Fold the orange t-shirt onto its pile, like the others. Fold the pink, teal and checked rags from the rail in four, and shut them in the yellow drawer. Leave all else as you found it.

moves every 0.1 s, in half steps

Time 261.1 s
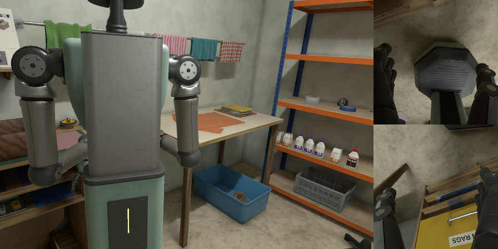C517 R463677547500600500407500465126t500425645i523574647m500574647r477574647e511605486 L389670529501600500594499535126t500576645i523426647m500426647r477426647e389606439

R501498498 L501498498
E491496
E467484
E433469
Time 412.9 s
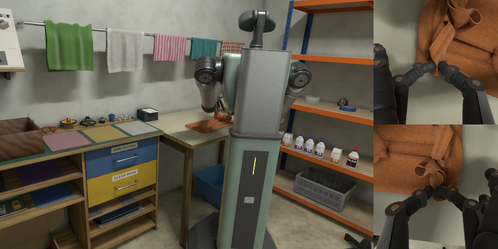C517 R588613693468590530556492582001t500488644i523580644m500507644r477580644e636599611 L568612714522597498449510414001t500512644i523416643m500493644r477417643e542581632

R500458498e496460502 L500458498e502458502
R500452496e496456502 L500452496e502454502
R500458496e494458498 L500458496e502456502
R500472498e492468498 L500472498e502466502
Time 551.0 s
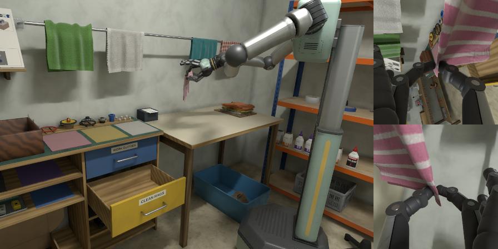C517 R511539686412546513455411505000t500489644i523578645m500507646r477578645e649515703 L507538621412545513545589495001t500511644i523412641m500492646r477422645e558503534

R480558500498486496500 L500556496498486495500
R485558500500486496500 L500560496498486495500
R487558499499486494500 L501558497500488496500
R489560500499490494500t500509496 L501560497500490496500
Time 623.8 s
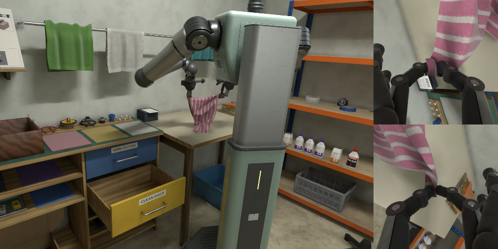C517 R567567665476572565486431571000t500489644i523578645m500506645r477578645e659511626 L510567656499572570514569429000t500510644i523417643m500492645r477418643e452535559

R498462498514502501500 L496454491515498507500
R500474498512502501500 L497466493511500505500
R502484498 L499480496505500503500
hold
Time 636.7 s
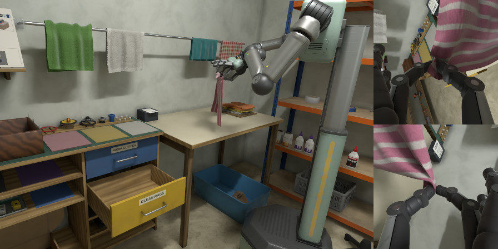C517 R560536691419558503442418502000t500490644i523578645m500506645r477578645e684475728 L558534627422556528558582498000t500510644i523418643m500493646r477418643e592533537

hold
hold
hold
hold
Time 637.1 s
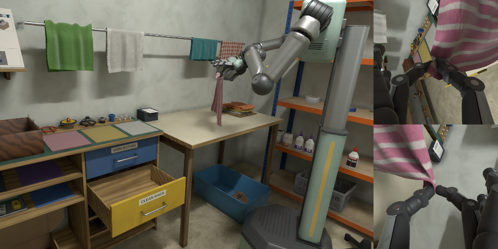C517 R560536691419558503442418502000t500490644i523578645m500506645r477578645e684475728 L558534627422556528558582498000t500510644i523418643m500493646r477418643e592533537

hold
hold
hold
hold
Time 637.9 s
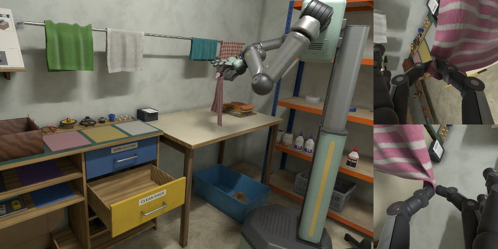C517 R560536691419558503442418502000t500490644i523578645m500506645r477578645e684475728 L558534627422556528558582498000t500510644i523418643m500493646r477418643e592533537

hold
R497502499500502500500 L497502495
R493506499499504498500 L495508494501500497500
R489512496501508497500 L491512491500498496500
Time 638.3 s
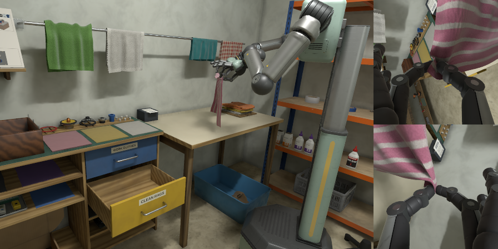C517 R559537691419558504442419504000t500490644i523578645m500506645r477578645e682476727 L557535626422556528558581498000t500510644i523418643m500493646r477418643e592533536

R486514498501508497500 L488514488
R486516498500510496500 L488518488501498497500
R486514498500510496500 L488516488500498496500
R486512498501508497500 L488514488
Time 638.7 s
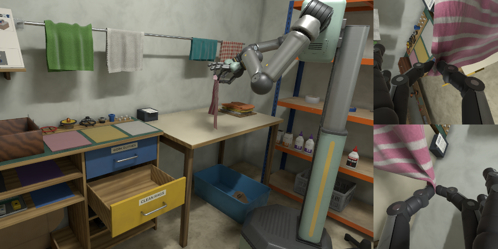C517 R555541691421561510440421508000t500490644i523578645m500506645r477578645e677478726 L554540624424559526561579499000t500510644i523418643m500493646r477418643e590532533

R488510499501508497500 L491512489501500497500
R493510499 L492510493501500497500
R496506500499504498500 L495506494
R497502497 L497502495499500498500
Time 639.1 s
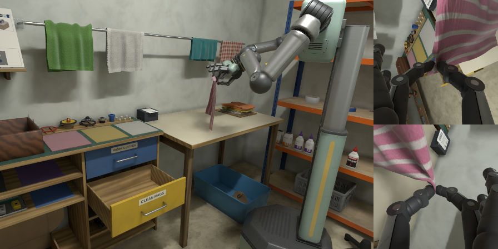C517 R554543692423562512439422510000t500490644i523578645m500506645r477578645e673480726 L552542623424560526562579499000t500510644i523418643m500493646r477418643e588531531

hold
R502498499 L503500497
hold
hold
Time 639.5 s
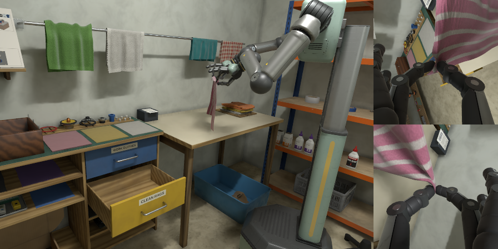C517 R553543692423562513439422510000t500490644i523578645m500506645r477578645e673480726 L552542623425560526562578499000t500510644i523418643m500493646r477418643e589531531

hold
hold
hold
hold
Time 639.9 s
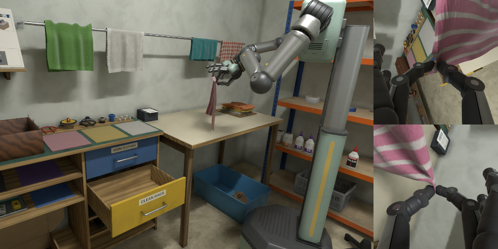C517 R553543692423562513439422510000t500490644i523578645m500506645r477578645e673480726 L552542623425560526562578499000t500510644i523418643m500493646r477418643e589531531

hold
hold
hold
hold
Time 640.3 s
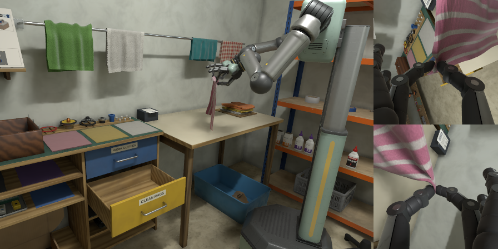C517 R553543692423562513439422510000t500490644i523578645m500506645r477578645e673480726 L552542623425560526562578499000t500510644i523418643m500493646r477418643e589531531

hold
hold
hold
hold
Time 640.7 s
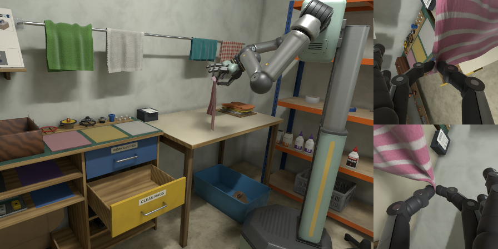C517 R553543692423562513439422510000t500490644i523578645m500506645r477578645e673480725 L552542623425560526562578499000t500510644i523418643m500493646r477418643e589531531

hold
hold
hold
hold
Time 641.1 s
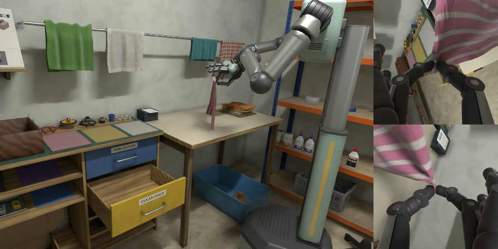C517 R553543692423562513439422510000t500490644i523578645m500506645r477578645e673480725 L552542623425560526562578499000t500510644i523418643m500493646r477418643e589531531

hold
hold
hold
R508498514 L508498514
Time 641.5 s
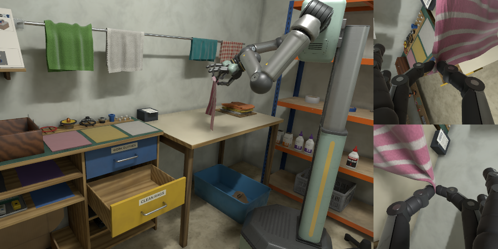C517 R553543692423562512439422510000t500490644i523578645m500506645r477578645e673480726 L552542623425560526562578499000t500510644i523418643m500493646r477418643e589531531

R517498532501500497500 L515498533
R524498546 L522496547499500498500
R523498551501500497500 L523496551
R522498547500500496500 L522496547501500497500e509502553
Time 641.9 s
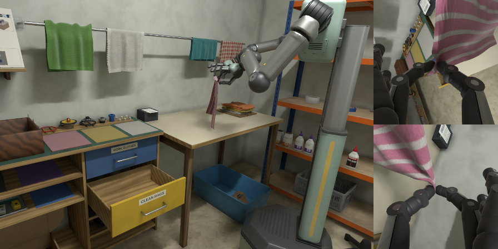C517 R558543702424564513437423510000t500490644i523578645m500506645r477578645e679478727 L557542634425561526563577499000t500510644i523418643m500493646r477418643e589531540

R516496539 L516496539501500497500
R511496528499502498500 L513500527500500496500
R508498516500502496500 L508500516
R503504507 L503504507501500497500
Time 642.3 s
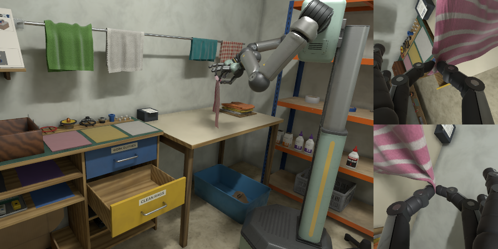C517 R560543708426566513435425511000t500490644i523578645m500506645r477578645e683476728 L559542640427563526565576499000t500510644i523418643m500493646r477418643e591532548

R500510500e491498500 L500510500
R497528493 L497528493
R491540489 L492540488
R486538484 L485538483
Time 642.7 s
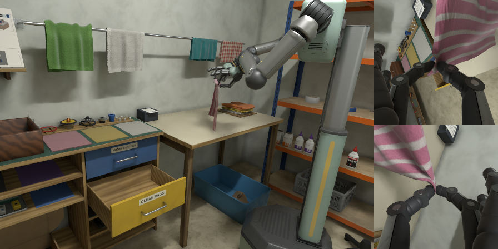C517 R559549708426566513435425511000t500490644i523578645m500506645r477578645e680478727 L558548640427563526565576499000t500510644i523418643m500493646r477418643e586529546

R481526482 L480528481t500495498m500507497
R477518478500500500500 L476518476i500501500m500506497r500501500
R472514473 L471514471e462470471
R467512471 L467512471i500499500e459464468
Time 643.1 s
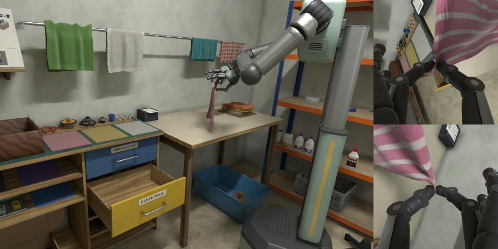C517 R553555703426566513435425511000t500490644i523578645m500506645r477578645e674482725 L552553635427563526565576499000t500510644i523419643m500492645r477419643e579523540

R465512472 L465512472m500506498r500499500e456456472
R465514476 L464514475e454450477
R467516480 L464516479500498500500e455446479
R467518486501498502500 L467516485e458446484
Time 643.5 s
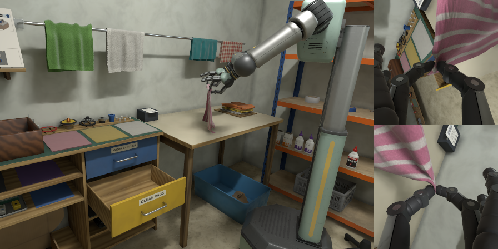C517 R545558699426566513435425510000t500490644i523578645m500506645r477578645e665485722 L543557630427563525565576499000t500510644i523417643m500492646r477418643e569513535

R469518490 L468518488t500494498i500501500m500508497r500501500e463448491
R470520492499496503500 L467520491498498501500t500493497i500503501m500509496e464452499
R468522493 L468522493499498503500t500492497i500503501m500511495r500502501e472454502
R465524496501498502500 L466522494t500490496i500503501m500513494r500503501e477458502
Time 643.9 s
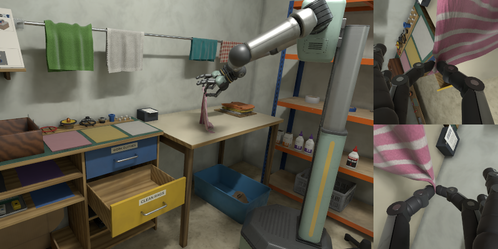C517 R537563697425565511436424509000t500490644i523578645m500506645r477578645e659488719 L536562629426563524564577499000t500510645i523420644m500493646r477419644e562503534

R467524495501498502500 L466524494t500489495m500515493
R467522495501496502500 L467524495498500501500m500516492
R468522497 L470522496499498503500i500501501
R471524498501498502500 L470522496
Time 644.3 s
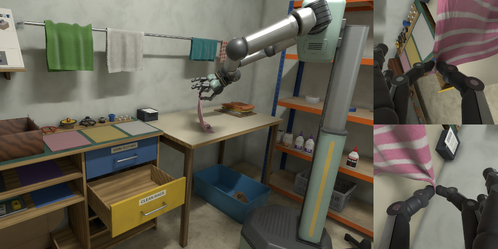C517 R530569697424564510436423507000t500490644i523578645m500506645r477578645e653492715 L528568629425562523563577499000t500510645i523422645m500493646r477422645e559497536

R470524496500498504500 L467522495499498503500r500501501
R470524496 L469524494
R468522497501498502500 L470524496499498503500
R468522497501498502500e462510471 L470522496499498503500
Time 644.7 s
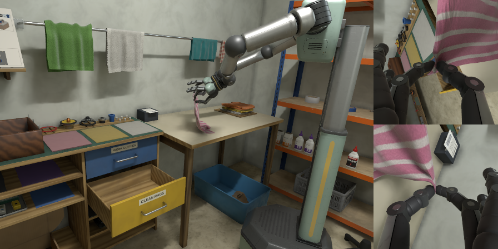C517 R522575697423563509438422506000t500490644i523578645m500506645r477578645e646496710 L521573628423561521562578500000t500510645i523422645m500492646r477423645e557493539

R471524498500498504500e464512470 L469522499499498503500
R469524499 L468524497497498503500
R470524501 L471526498t500490495m500514493
R470524501501498502500 L471524498499498503500t500489495m500516492e502498528
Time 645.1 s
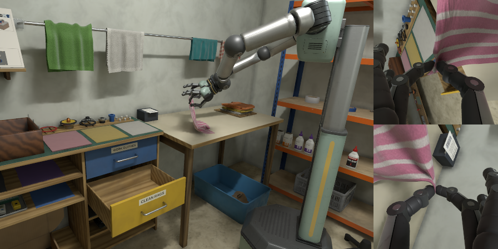C517 R515580697421561508439421505000t500490644i523578645m500506645r477578645e640499704 L514579628422560519561579499000t500510645i523422645m500492646r477423646e558493543

R471526500502498504500 L469524499499498503500
R471526500 L470524501499498503500
R471526500499498503500 L469524499499498503500
R472522502 L472522502499498503500
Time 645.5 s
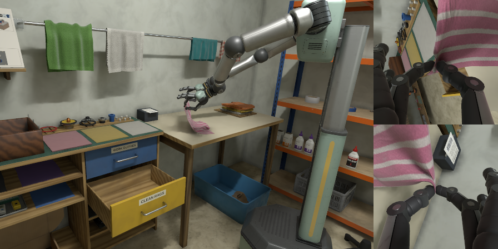C517 R509586697420560506441420504000t500490644i523578645m500506645r477578645e632503695 L507584629421558518559581500000t500510645i523422645m500492646r477423646e559494548

R477520502501500502500 L476520500499498503500
R483516501501500502500 L484516499
R489512501 L488512499499500503500
R497502499501500502500 L494504501
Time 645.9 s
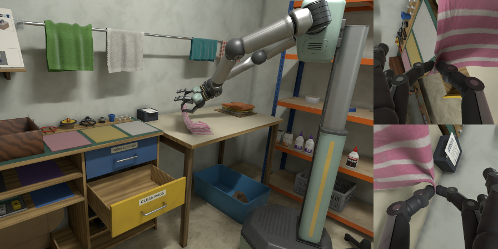C517 R503590698419559506442419504000t500490644i523578645m500506645r477578645e626505685 L502588629420557516558582499000t500510645i523422645m500492646r477423646e560496552

R502498499
R504496500 Lt500492497m500511495
Lt500495498m500506497r500499499
Li500498499r500498499
Li500497498r500497498
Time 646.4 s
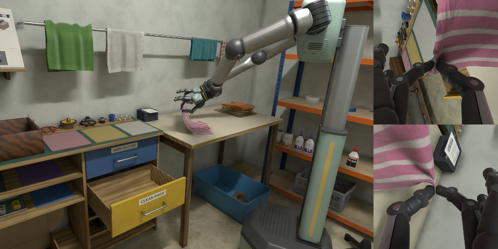C517 R504590698419558506442419504000t500490644i523578645m500506645r477578645e626506684 L502588630419557516558582499000t500510645i523422645m500492646r477423645e560496552

Li500496498r500497498
Lr500497499
hold
L503498497
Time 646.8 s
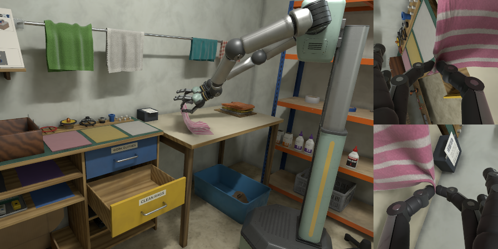C517 R503590698419558506442419504000t500490644i523578645m500506645r477578645e626506684 L502588629419557516558582499000t500510645i523418643m500492646r477418643e560496552

R504494498 L503496497
R504486498 L504488498
R502474499 L502478499
R500464500500498500500 L504468500502500499500
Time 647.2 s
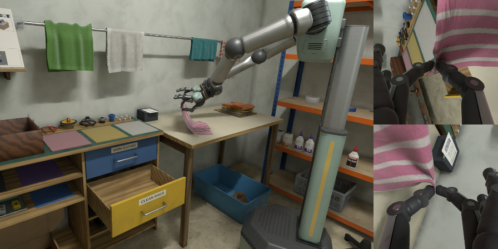C517 R503587698419558506442419504000t500490644i523578645m500506645r477578645e627504686 L502585629419557516558582499000t500510645i523418643m500492646r477418643e560495551

R498460501 L504462500e490482492
R497458499 L504460500e490480492
R497458499500498500500 L504460500502502499500e491482489
R497458499 L504462500
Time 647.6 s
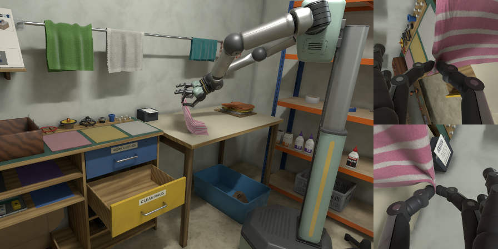C517 R502579698419558505442419503000t500490644i523578645m500506645r477578645e628500692 L503577630420557518558581500000t500510645i523418643m500492646r477418643e557491548

R496456500 L504462498
R497462497e493478508 L504464500502500499500
R499466498498498501500e492480506 L504468500
R500472500 L504474500
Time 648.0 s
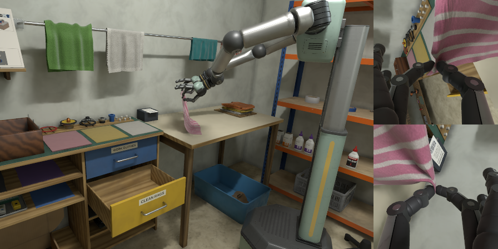C517 R501572698419558504442419503000t500490644i523578645m500506645r477578645e629496696 L504571630420558519559581500000t500510645i523418643m500492646r477418643e556489544

R500480500 L504482498
R502488499 L502490499
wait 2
L504498498
hold
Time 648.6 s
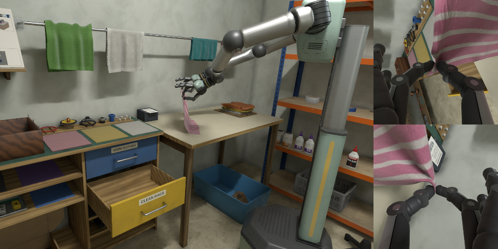C517 R501570698419558504442419503000t500490644i523578645m500506645r477578645e629494697 L504569630420558519559581500000t500510645i523418643m500492646r477418643e556488543

hold
L504498498
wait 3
R501502497e491506491 L502504499e498504505
R501516497e491520491 L502516499e498516505
